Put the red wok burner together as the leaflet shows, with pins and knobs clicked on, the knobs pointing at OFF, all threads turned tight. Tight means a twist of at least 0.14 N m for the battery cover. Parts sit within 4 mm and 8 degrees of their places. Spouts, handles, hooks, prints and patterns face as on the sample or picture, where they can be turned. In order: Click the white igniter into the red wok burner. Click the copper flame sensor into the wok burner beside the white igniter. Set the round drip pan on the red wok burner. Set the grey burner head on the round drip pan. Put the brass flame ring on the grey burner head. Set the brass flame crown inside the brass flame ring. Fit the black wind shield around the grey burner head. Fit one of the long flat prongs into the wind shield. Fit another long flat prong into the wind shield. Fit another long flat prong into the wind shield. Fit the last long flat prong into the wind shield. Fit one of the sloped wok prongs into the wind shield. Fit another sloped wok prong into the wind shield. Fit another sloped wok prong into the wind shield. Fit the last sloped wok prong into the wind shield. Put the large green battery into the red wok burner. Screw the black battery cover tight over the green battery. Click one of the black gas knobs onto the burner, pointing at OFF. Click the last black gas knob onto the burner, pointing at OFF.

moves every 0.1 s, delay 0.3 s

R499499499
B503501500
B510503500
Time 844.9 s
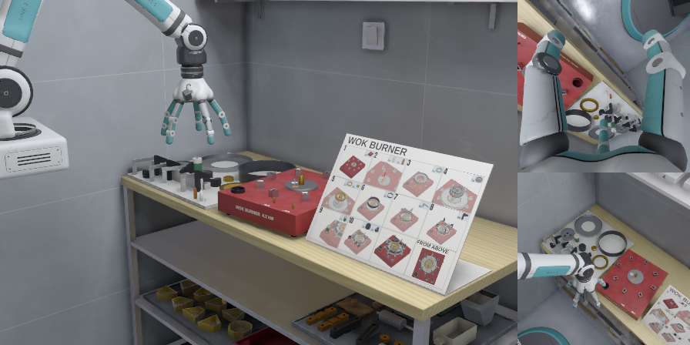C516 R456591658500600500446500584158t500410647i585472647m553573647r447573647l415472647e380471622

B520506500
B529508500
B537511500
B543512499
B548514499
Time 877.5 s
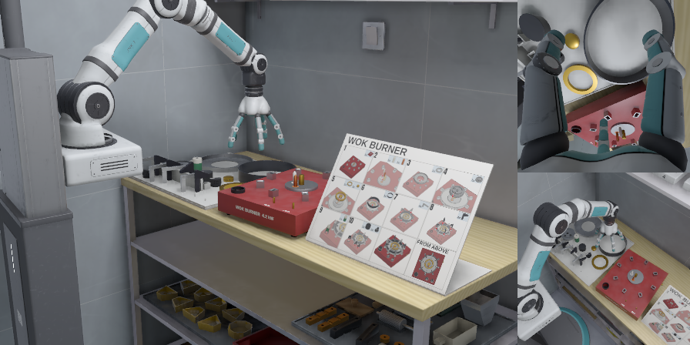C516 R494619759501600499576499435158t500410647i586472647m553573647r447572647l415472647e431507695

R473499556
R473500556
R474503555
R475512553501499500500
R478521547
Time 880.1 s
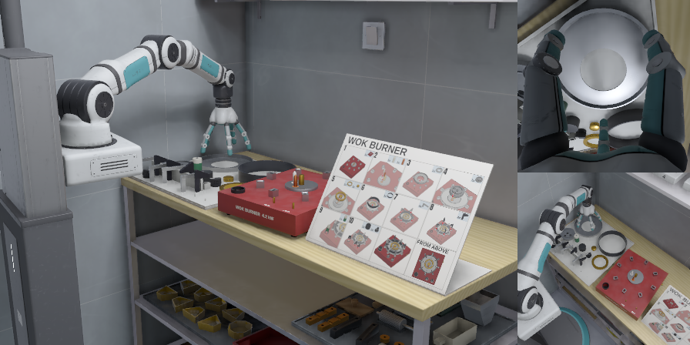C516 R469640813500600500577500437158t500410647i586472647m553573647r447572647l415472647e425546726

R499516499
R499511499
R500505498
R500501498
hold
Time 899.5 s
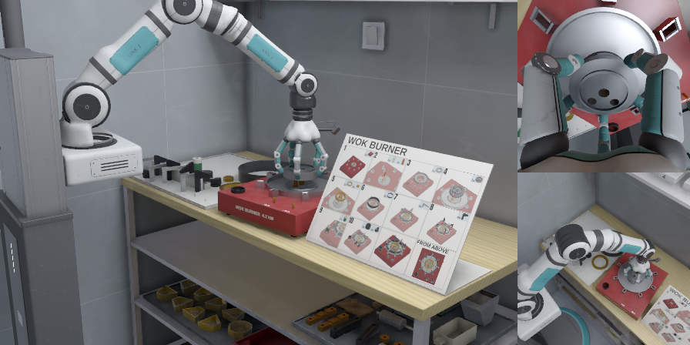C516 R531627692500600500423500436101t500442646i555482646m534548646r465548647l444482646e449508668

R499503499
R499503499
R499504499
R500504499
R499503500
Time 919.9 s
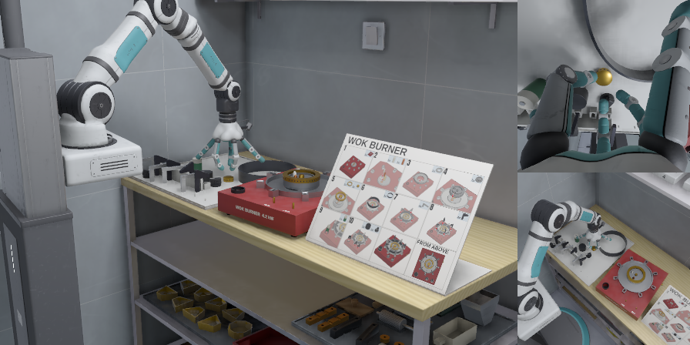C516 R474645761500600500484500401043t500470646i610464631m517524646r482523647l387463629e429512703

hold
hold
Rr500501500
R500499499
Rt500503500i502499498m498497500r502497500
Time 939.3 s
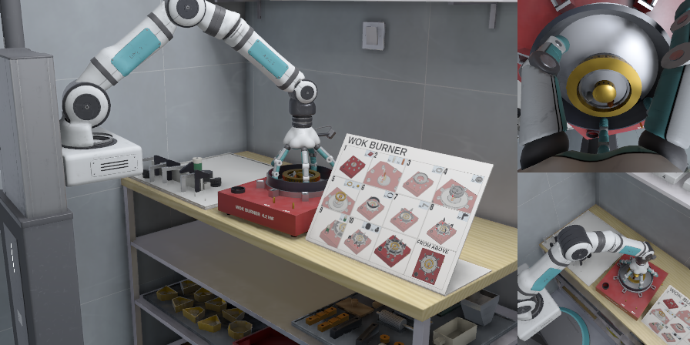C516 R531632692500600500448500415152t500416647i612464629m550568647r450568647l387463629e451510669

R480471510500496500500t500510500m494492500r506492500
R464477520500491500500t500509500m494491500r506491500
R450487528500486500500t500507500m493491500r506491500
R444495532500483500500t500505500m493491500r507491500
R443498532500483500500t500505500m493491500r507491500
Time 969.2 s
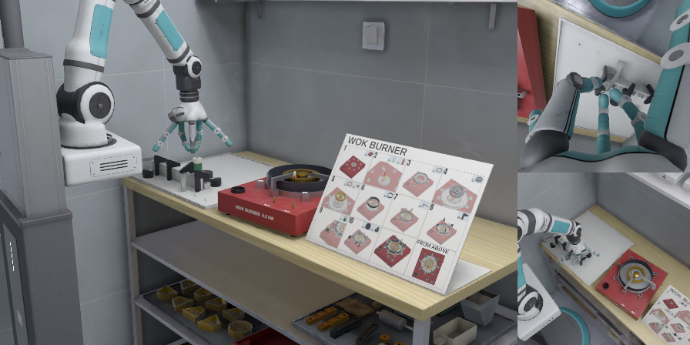C516 R445620728502600501473500596019t500483646i612463629m510514646r490514647l387463629e402484670

R495522504500487501500
R498514500500495500500
hold
hold
R500499498
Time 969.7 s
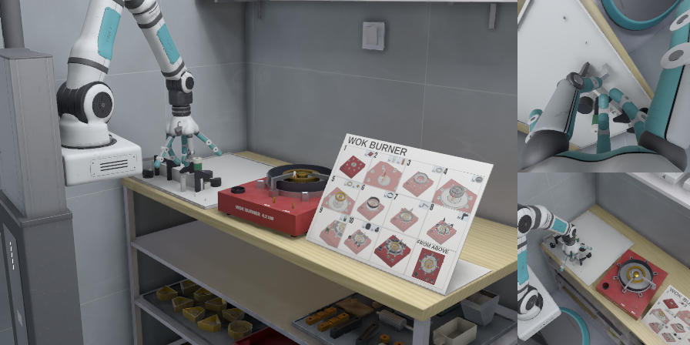C516 R439632733501600500440501580019t500483646i612463629m510514646r490514647l387463629e406488680

hold
R500502499
R500507499
R500513499
R500518499
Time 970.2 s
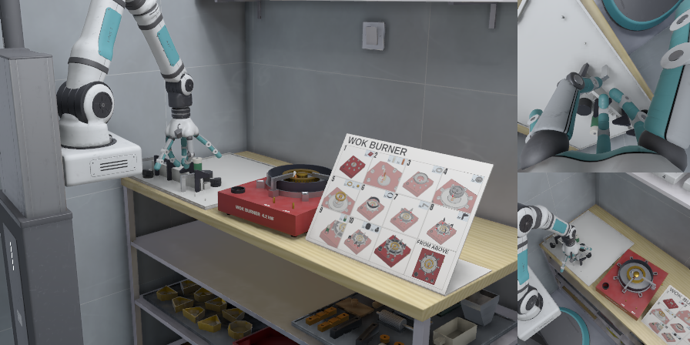C516 R439633733501600500440501580019t500483646i612463629m510514646r490514647l387463629e407488681

R500517499
R500514499
R500508499
R500503498
hold
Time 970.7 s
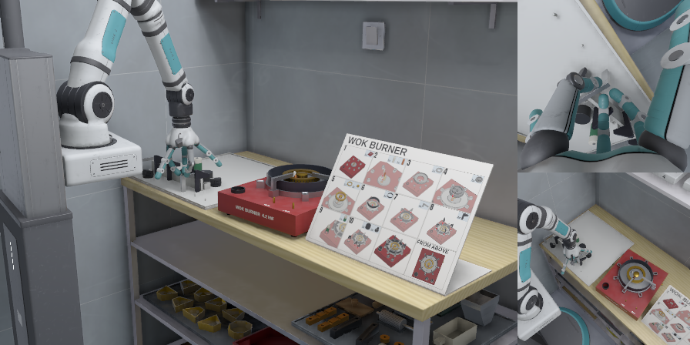C516 R439641733501600500440501580019t500483646i612463629m510514646r490514647l387463629e411492687

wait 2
Rt500503500m499498500r503496499
Rt500505500m498496500r504495499
hold
Rt500505500m497496500r503496500
Rt500505500m497496500r503496500
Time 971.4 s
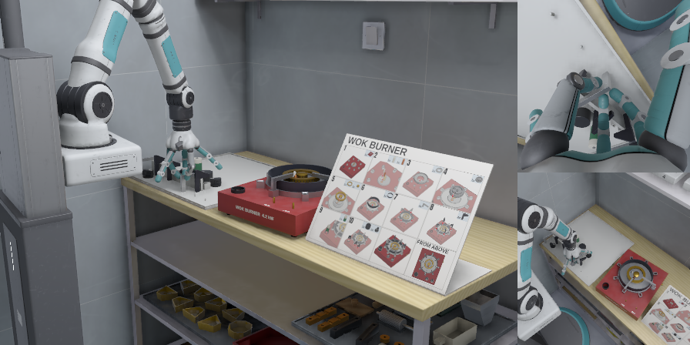C516 R439642733501600500440501580016t500484646i612463629m510514646r491512647l387463629e411493688

Rt500499500m497496500r500500499
Rt500502499m499499499r501498499
Rt500509494i498501502m496494495r505493495l502501502
Rt500517490i495502504m492490492r509488492l504501503
Rt500520487i494502505m490486489r511485488l506502505
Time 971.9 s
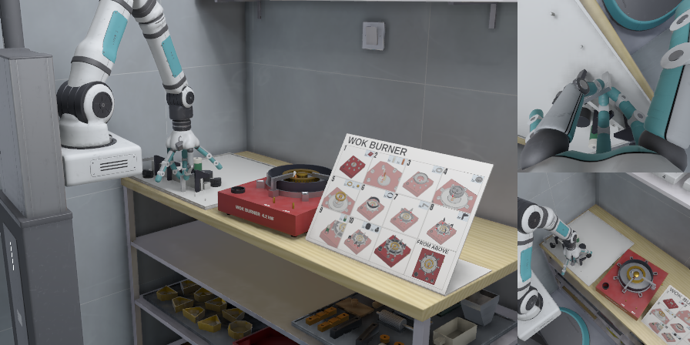C516 R439642733501600500440501580008t500487647i612463629m507510648r493509647l387463629e411492688

Ri494502505l506502505
Ri494502505r510485489l506502505
Ri494502505l506502505
Ri494502504l506502504
Ri494502504l506502504
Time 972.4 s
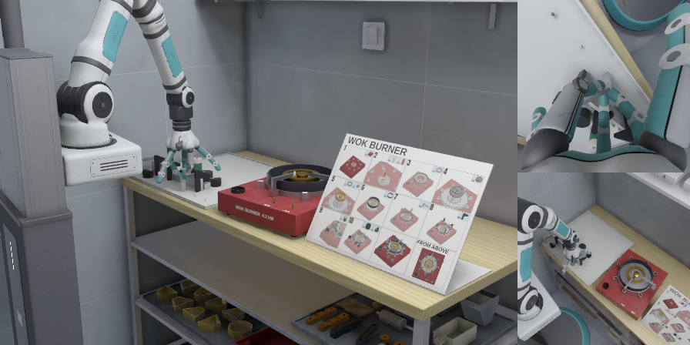C516 R439642733501600500441501580005t500490646i606465634m507509646r494508646l393465634e411493688

Ri493502504l506502504
Ri493502504l506502504
Ri493502504l506502504
Ri494502503l506502504
Ri495502503l506502503
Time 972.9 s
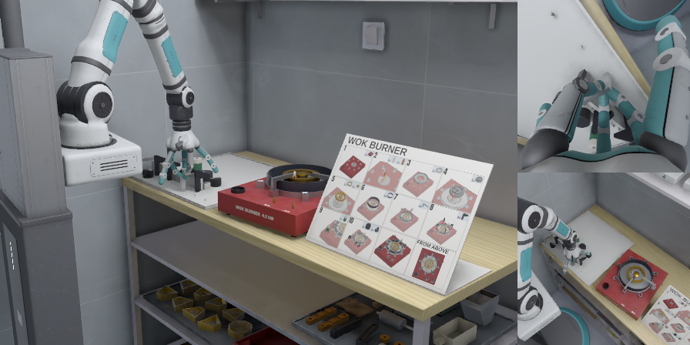C516 R439642733501600500440501580005t500490646i597468641m507509646r494508646l402468640e411493688

hold
hold
R500490498
R500479498
R500467498r509484489
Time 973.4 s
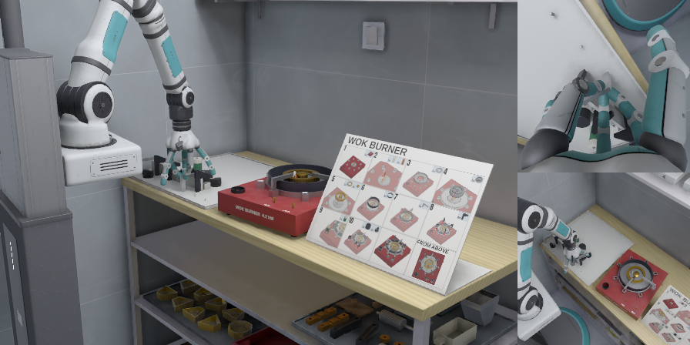C516 R439642733501600500440501580005t500490646i590471645m507509646r494508646l410471645e411493688

R500458499500501501500
R503449499500505501500
R509446498500511500500
R522455495500522500500
R535469492500532501500
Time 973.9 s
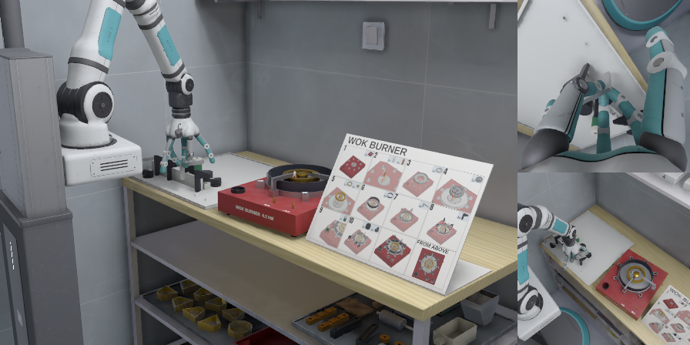C516 R440627733500600500442500581005t500490646i589471645m507509646r494508646l411471645e403486675

R544482491499537501500
R548490491499537500500
R549495490499537500500
R549498490499537500500
R549499490499537500500
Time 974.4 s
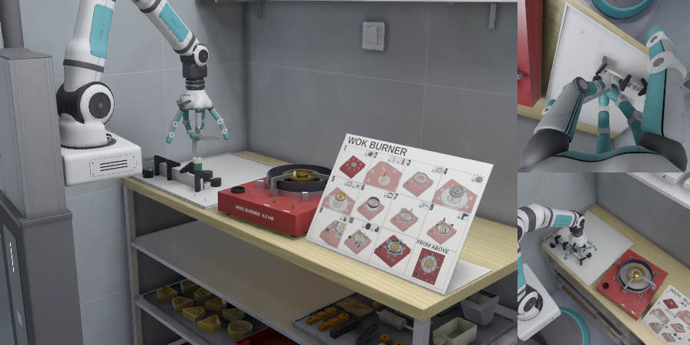C516 R456609730499600500489500599005t500490646i589471645m507509646r494508646l410471645e405484669

R549499490499536499500
R549499489499536499500
R548499489499537499500t500518488m491488491r509483488l501500500
R549499490499537499500
R549499490499537500500
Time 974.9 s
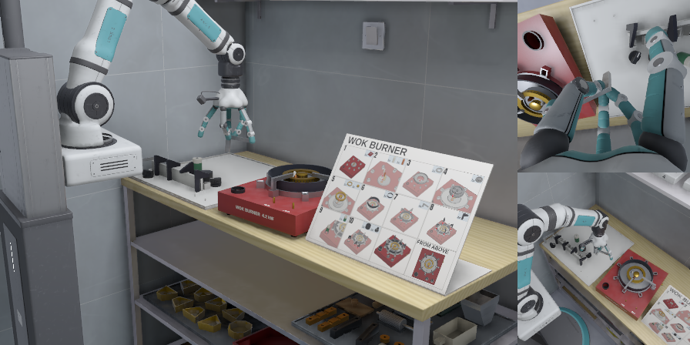C516 R483608725498600499555502584005t500490646i589471645m507509646r494508646l410471645e419490674

R549499490499537499500
R548499490499537499500
R548499490499536499500
R548499490499536499500
R548500490499537499500
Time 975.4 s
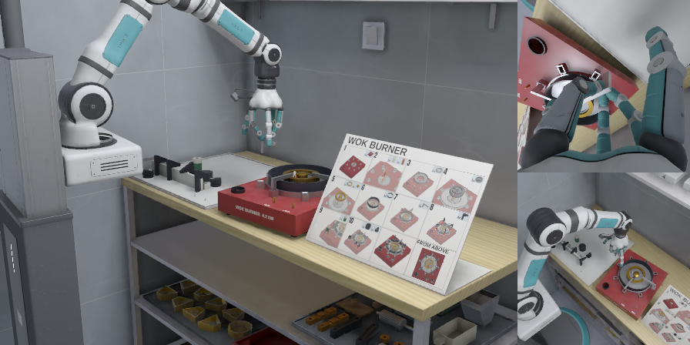C516 R510608720497600498596503528005t500490646i589471645m506509646r494508646l412471645e435499676

R548500490498537499500
R549502490498537499500
R547506490499535499500
R538514492499527499500
R527520494499518499500
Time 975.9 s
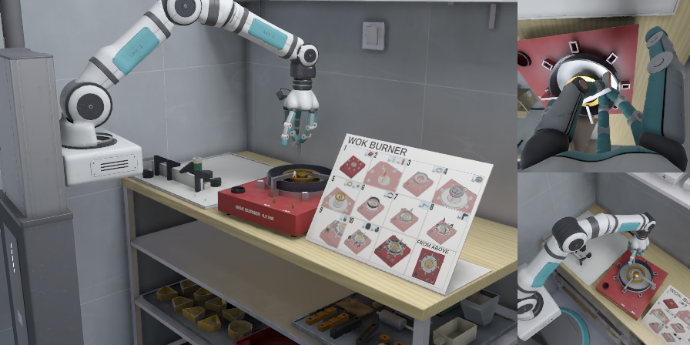C516 R534608716496600498594503467005t500490646i589471645m506509646r494508646l412471645e449511677

R514521497500509499500
R504517498
R500509499
R499502500
hold
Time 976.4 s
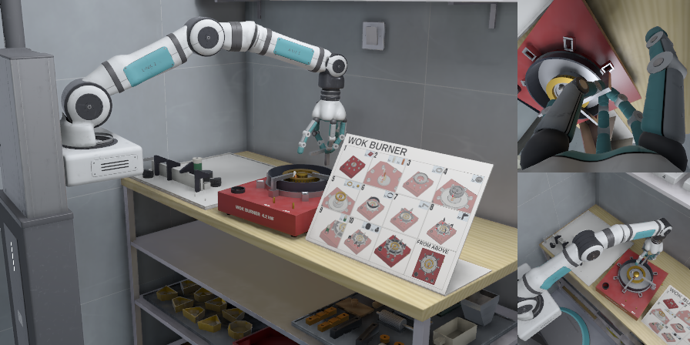C516 R552618712495600498571502430005t500490646i589471645m506509646r494508646l412471645e462530678

hold
R499499499
R499501499499498500500
R499503500498496500500t500518489m492488492r509482487
R499505500
R499505500
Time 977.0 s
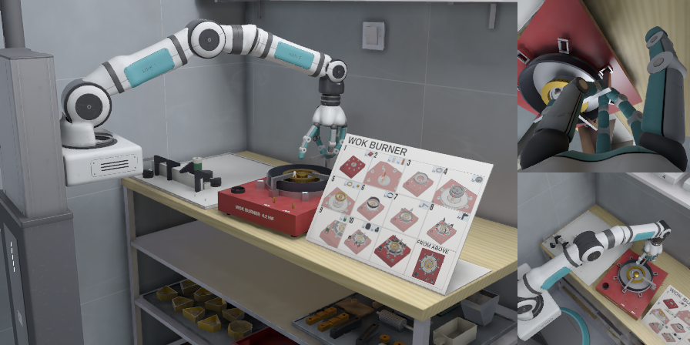C516 R552620712496600498572501431005t500490646i589471645m506509646r494508646l412471645e462531678

R499504499
R499504499
R499504499
R499504499
R499504499
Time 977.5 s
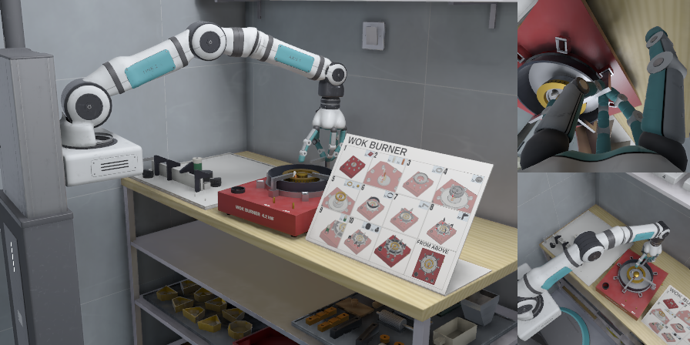C516 R552623713496600496574500433005t500489646i589471645m506508646r494508646l412471645e463533679

R499505499
R499505499
R499504499
R499502499
hold
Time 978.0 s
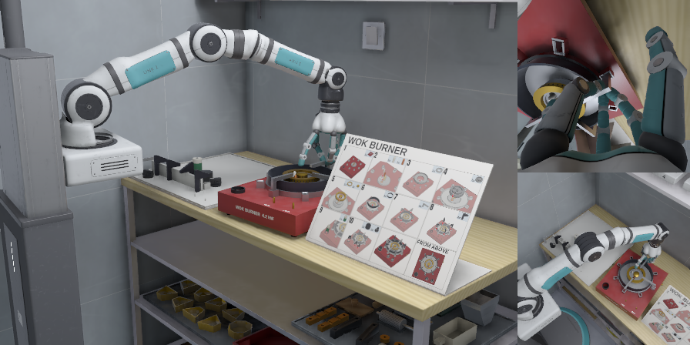C516 R552626713496600496574500433005t500489647i589471645m506508646r494508646l412471645e463534679

hold
Rt500511493m496493495r506489492
Rt500502499m499499499r501498499
R499501499t500499500m500501500r500501500
Rm500501500r499501500
Rt500499500
Rm501501499r499500499
Rt500496499i503499499m502503499r497504499l497499499
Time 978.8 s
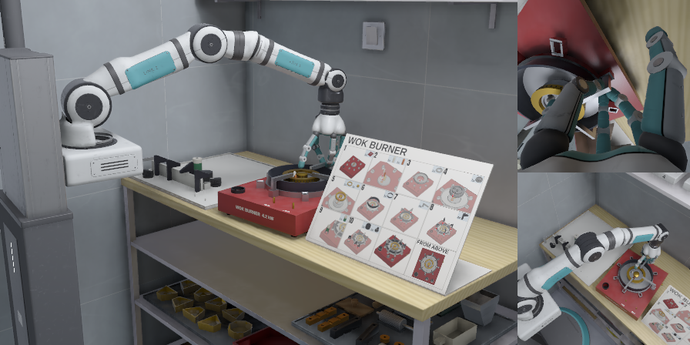C516 R552627712496600496574500433008t500487647i589471645m507510646r493509647l412471645e463534679

Rt500494499i512496493m503504500r496506500l487496493
Rt500495499i516495490l486496492
Rt500498500i516495489r499503501l484495490
Ri512496491l487496490
Ri508497493l490497492
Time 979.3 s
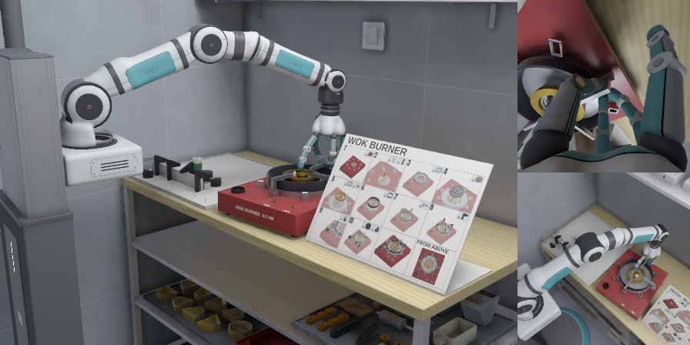C516 R552627712496600496574500433017t500483646i595469642m509513646r490513646l405469642e463534679

Ri505498495l494498495
hold
R499495500i502499498l498500499
R499487500
R495479502500498500500
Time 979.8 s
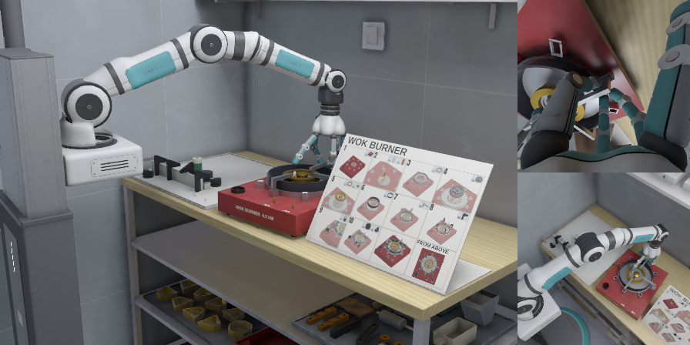C516 R552627712496600496574500433020t500482646i610464631m510514646r490515647l389464631e463534679

R483475507501493501500
R469477513502487501500
R457484519504479502500
R450492523505473502500
R448497524505471502500
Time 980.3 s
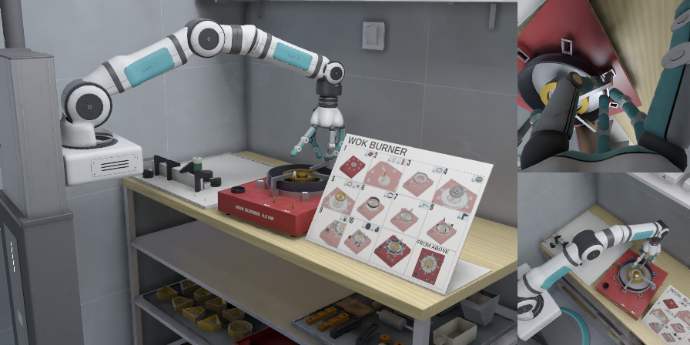C516 R549620714495600496577501436020t500482646i612463629m510514646r490515647l387464629e460528679

R448498523505471501500
R448499523505471501500
R448499523505471501500
R448499524505471501500
R448499524506471501500
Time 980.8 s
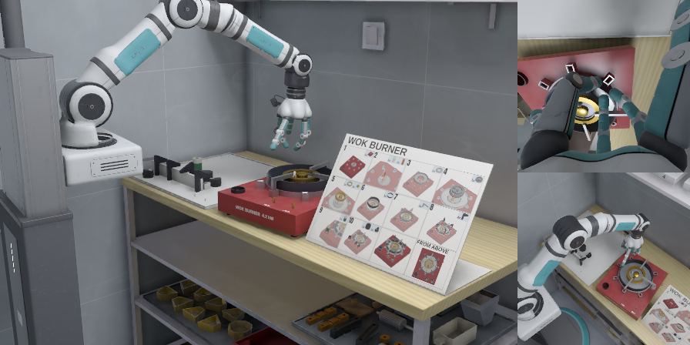C516 R520616728494600502599506485020t500482646i612463629m510514646r490515647l387464629e442507681

R448499523506472500500
R449499523506472499500
R448499523506471499500
R448499523507471499500
R449499523507471499500
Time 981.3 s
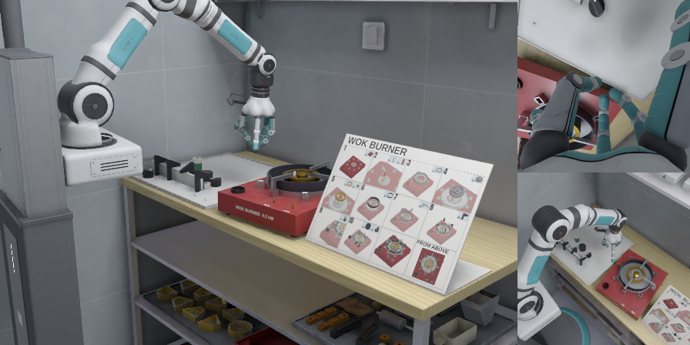C516 R492616741491599508592505538020t500482646i612463629m510514646r490515647l387464629e428498683

R449499523507472499500
R449499523507472498500
R449499523507472497500
R448498523507472497500
R448498523507471497500
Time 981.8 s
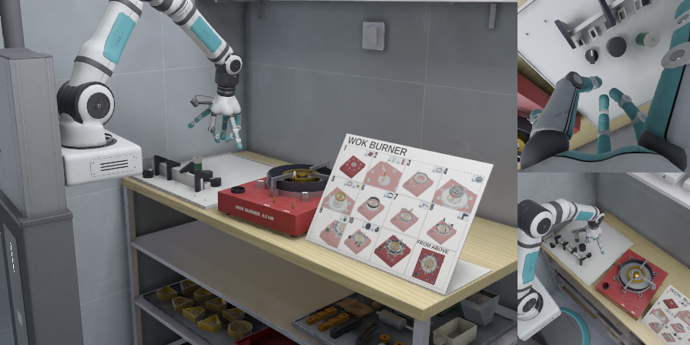C516 R464616755488598514559495581020t500482646i612463629m510514646r490515647l387464629e416493684

R449499523508471496500
R449500523508472496500
R448499523508472496500
R448499523508472496500
R449500523508473495500
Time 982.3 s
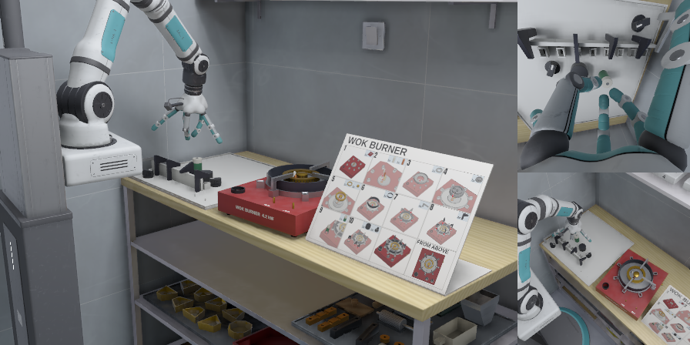C516 R439616767487597520514482597020t500482646i612463629m510514646r490515647l387464629e408491686

R451502522508474495500
R455506520507477496500
R464509515505483497500
R478512509503491498500
R490511504
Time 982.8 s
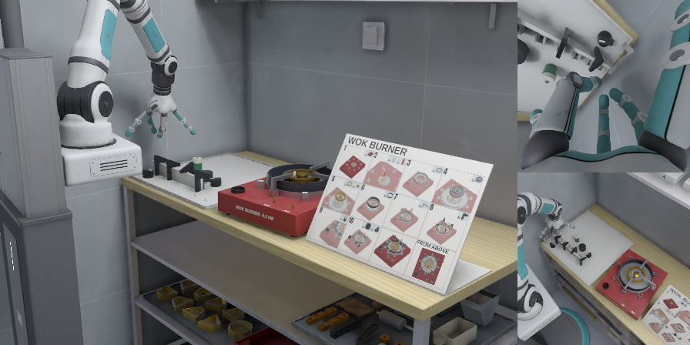C516 R409617782484595526458469586020t500482646i612463629m510514646r490515647l387464629e398491691

R497506500
R499501499
hold
hold
R499505499
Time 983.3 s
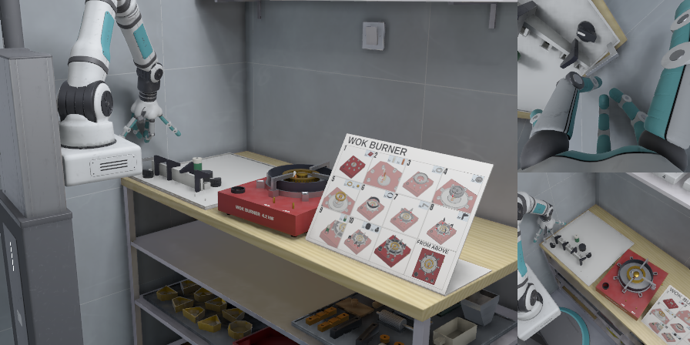C516 R400622786483595527448468579020t500482646i612463629m510514646r490515647l387464629e396493695

R498511501
R497516502
R497520503
R497521503
R497522502
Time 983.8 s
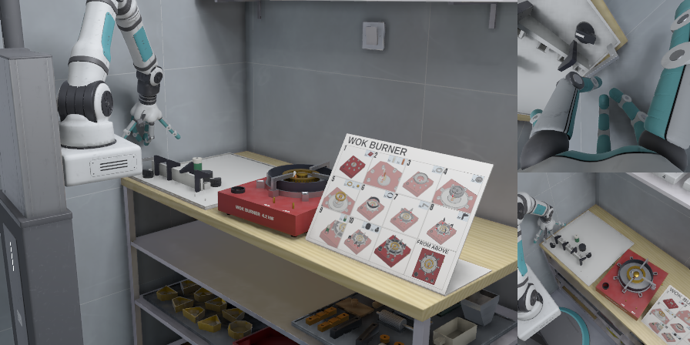C516 R399627786483595527448468579020t500482646i612463629m510514646r490515647l387464629e397495698

R498522500
R499520499
R500516498
R500512498
R500506499
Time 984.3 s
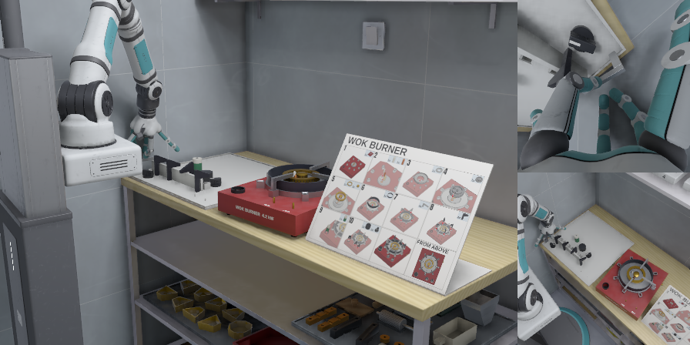C516 R398639788483595527448468579020t500482646i612463629m510514646r490515647l387464629e398501706

hold
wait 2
Rt500503500m498498500r502497500
Rt500504500m497496500r503495500
Rt500504500
Rt500504500m497496500r503495499
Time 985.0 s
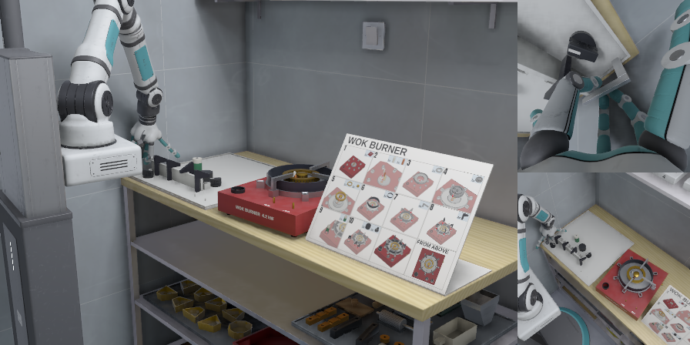C516 R398642788483595527448468579020t500482646i612463629m510514646r490515647l387464629e398503708

Rt500504500m497496500r503495499
Rt500503500m497496500r503495500
Rt500501499m499499499r501499499
Rt500505497i498501502m497496497r503496497l501500501
Rt500509494i496502504m495493494r505493494l504501504
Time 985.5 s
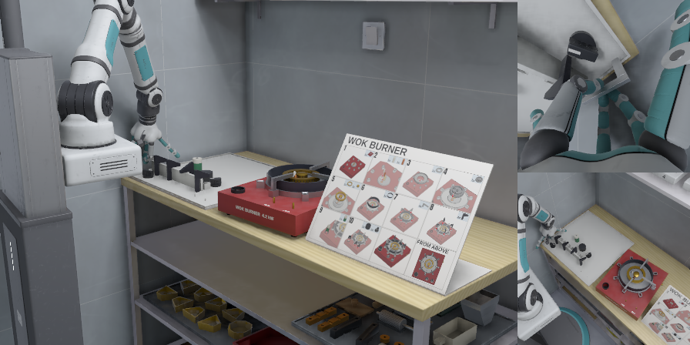C516 R398642788483595527448468579009t500487647i612463629m507510647r493510647l387464629e398503708

Rt500511494i494502505m494492494r506492494l507502506
Ri494502505l507502506
Ri494502505l506502505
Ri494502505l506502505
Ri494502504l506502505
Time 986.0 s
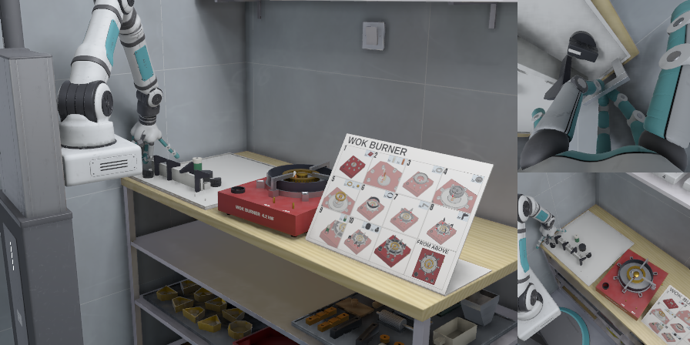C516 R398643788483595527448468579006t500488646i608465633m507508646r494508646l392465633e398503708

Ri494502504
R500498497t500515491i494502504m491490492r508488491l502500501
R502498496t500518488i493502504m490488490r510486489
R504498494i493502504m490487490l501500501
R505497493i494502503l503501502
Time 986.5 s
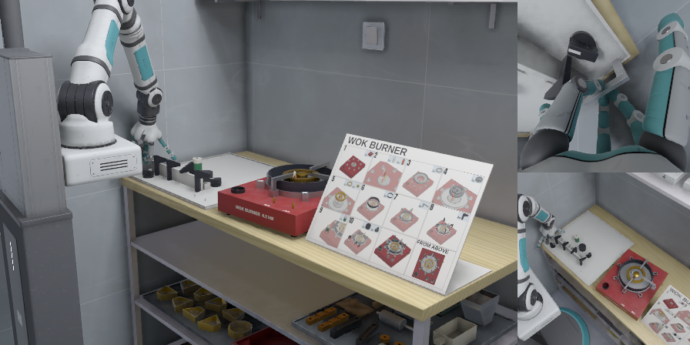C516 R398642788483595527448468579006t500488646i600468639m507508646r494509646l400468640e398503708

R504492493t500517489i495502503
R502484495
R501472497
R500461498
R504450497500502500500
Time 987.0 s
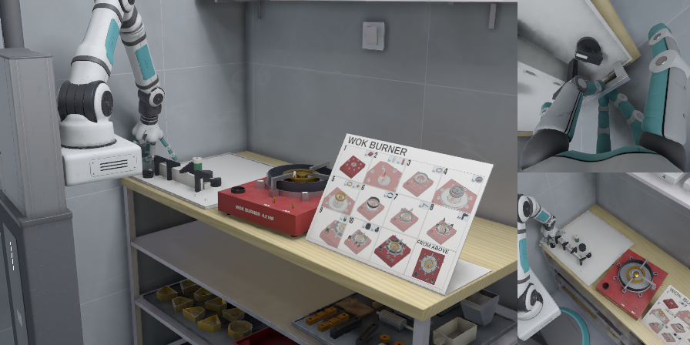C516 R400640785483595527448468579005t500489646i591471644m506508646r494508646l403468641e398500705

R509443493499505501500
R522448484497509502500
R538463473495513502500
R550480466494517502500
R554491463493518502500
